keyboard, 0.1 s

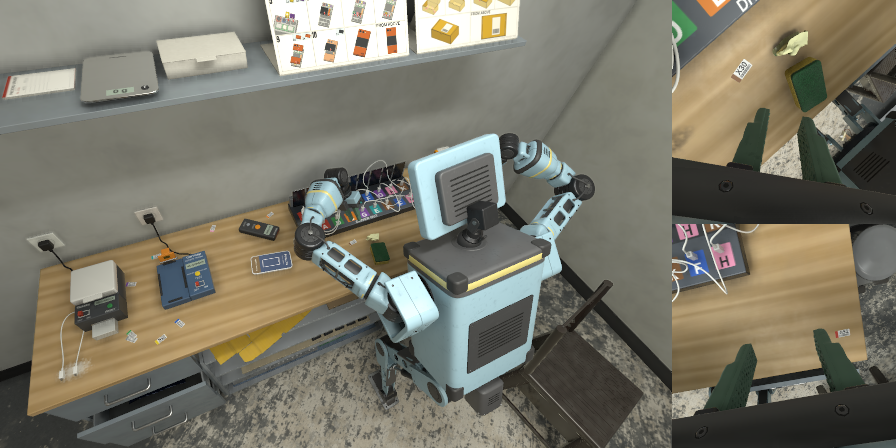R 638 932 1009, -12 96 24, 91 1 41, 55. L 146 1064 875, 43 88 -20, 80 -47 -36, 28. Base. Camera 2036, 5 78 62, 100 -6 0

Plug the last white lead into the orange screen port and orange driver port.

B 0 3 0.0
